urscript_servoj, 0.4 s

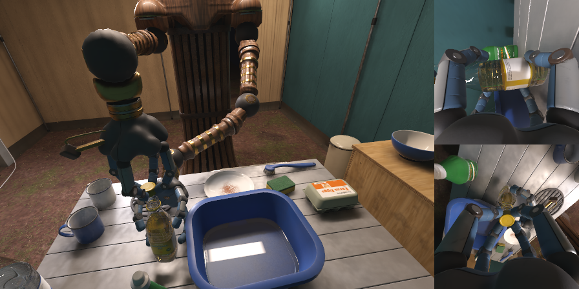R joints 16 91 -86 37 87 -93 -145, 929 -211 261, 0 0 -100, -97 23 0, 30, tips 0 -25 178, 26 0 178, 1 25 178, -24 0 178. L joints -7 53 -80 57 -32 -58 143, 918 -209 87, 98 -8 -19, -20 -70 -69, 108, tips 0 64 179, 64 0 179, 0 -64 179, -63 0 179. Torso joints 305. Camera 1319 -87 583, -86 9 -50, 14 99 -5
servoj([0.2725, 1.5827, -1.5006, 0.6471, 1.5185, -1.6181, -2.5313]) # right
rq_move(215) # right
set_thumb([0.000, -0.025, 0.178]) # right
set_index([0.026, 0.000, 0.178]) # right
set_middle([0.001, 0.025, 0.178]) # right
set_ring([-0.024, 0.000, 0.178]) # right
servoj([-0.1148, 0.9196, -1.3894, 0.9946, -0.5523, -1.0109, 2.4935]) # left
rq_move(114) # left
set_thumb([0.000, 0.064, 0.179]) # left
set_index([0.064, 0.000, 0.179]) # left
set_middle([0.000, -0.064, 0.179]) # left
set_ring([-0.063, 0.000, 0.179]) # left
set_torso([0.305])

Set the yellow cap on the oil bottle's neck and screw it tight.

servoj([0.2689, 1.5753, -1.4873, 0.6412, 1.5048, -1.6222, -2.7765]) # right
rq_move(235) # right
set_thumb([0.000, -0.013, 0.172]) # right
set_index([0.005, -0.001, 0.167]) # right
set_middle([0.001, 0.006, 0.168]) # right
set_ring([-0.006, 0.002, 0.169]) # right
rq_move(135) # left
set_thumb([0.000, 0.055, 0.179]) # left
set_index([0.056, 0.000, 0.179]) # left
set_middle([0.000, -0.056, 0.179]) # left
set_ring([-0.056, 0.000, 0.179]) # left
